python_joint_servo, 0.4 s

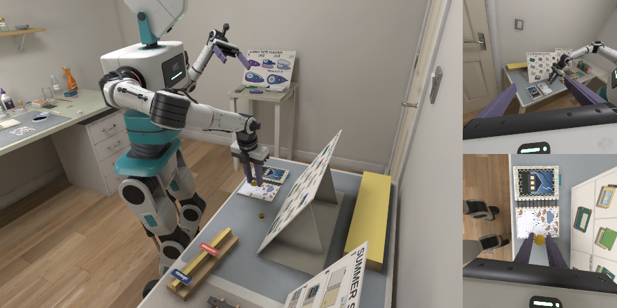R joints 94 38 -118 103 -93 52 -1, 459 -136 80, 9 19 -98, 91 -41 0, 33. L joints -20 48 68 129 -55 89 -7, 314 314 416, 55 -76 -36, -66 -65 37, 128. Torso joints 384. Base. Camera 605 -1027 704, -22 85 -49, 97 22 -6
right.servo_j([1.639, 0.666, -2.066, 1.799, -1.620, 0.912, -0.021])
right.gripper.move(0.033)
left.servo_j([-0.356, 0.830, 1.194, 2.249, -0.959, 1.546, -0.120])
left.gripper.move(0.128)
torso.move(0.384)
base.move(0.000, 0.000, 0.000)

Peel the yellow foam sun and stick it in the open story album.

right.servo_j([1.595, 0.599, -2.040, 1.714, -1.567, 0.911, -0.236])
right.gripper.move(0.029)
